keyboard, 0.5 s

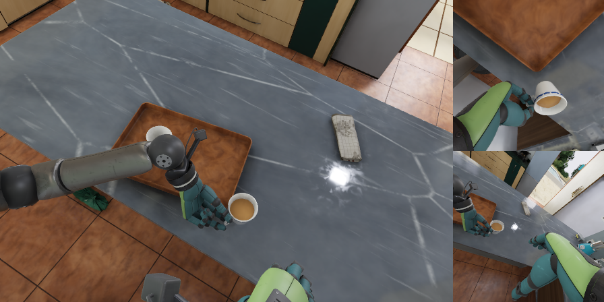R 95 463 44, 0 100 0, 67 0 74, 96, tips 15 -12 123, 21 106 124, 4 106 125, -13 107 122, -28 104 102. L 80 676 242, 83 22 -51, 25 -97 -1, 8, tips 17 -49 121, 22 -63 126, 5 -81 125, -9 -33 67, -19 -34 62. Camera 791, 10 84 54, 99 -11 0

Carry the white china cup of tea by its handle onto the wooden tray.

L> a35 f2 w95 q19 x8
